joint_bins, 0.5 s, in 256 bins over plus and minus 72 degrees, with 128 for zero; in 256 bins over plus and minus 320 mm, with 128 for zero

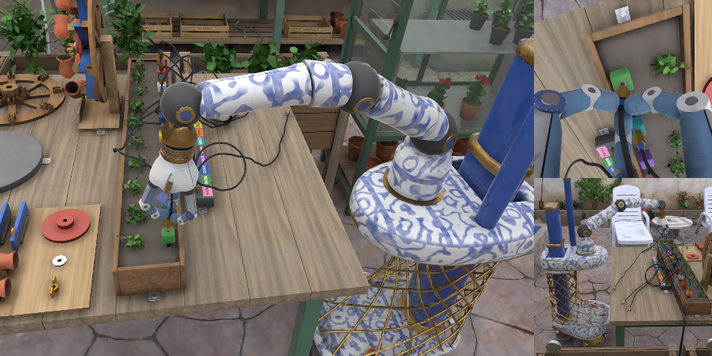R joints -21 53 -23 46 20 76 51, 693 134 153, 13 3 -99, 68 -73 7, 6, tips 0 -13 134, 8 6 132, -8 5 132. Torso joints 491. Base. Camera 700 808 805, -22 -75 -63, -97 21 9

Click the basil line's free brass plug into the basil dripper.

128 129 128 128 128 127 128 0 128 128 128 128 128 128 128 128 128 128 128 128 128
